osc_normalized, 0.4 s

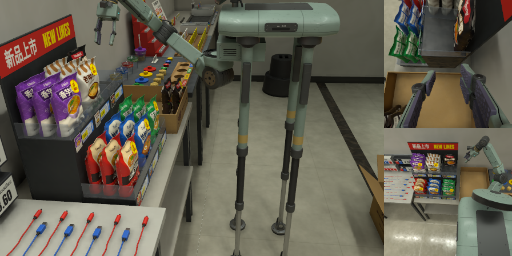R 690 132 1208, 8 50 -86, 99 1 10, 46. Base. Camera 122 1597 1568, 13 -88 -46, -99 -13 -3

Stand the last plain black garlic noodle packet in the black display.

[-0.305, -0.376, -0.332, 0.006, 0.036, -0.002, 0.25, 0.000, 0.000, 0.000]
